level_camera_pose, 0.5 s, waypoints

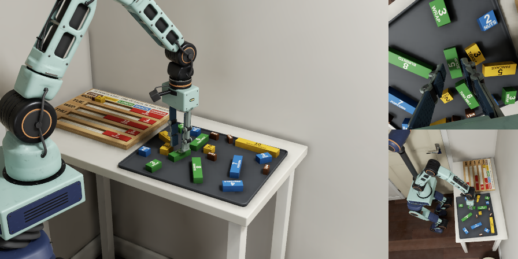R -32 787 1440, -1 100 0, -71 -1 71, 35. Base. Camera 845, 1 46 89, 100 -1 0
R492697610499600500429499571035 B500500500

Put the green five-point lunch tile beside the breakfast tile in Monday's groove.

R492701610499600500430500571035
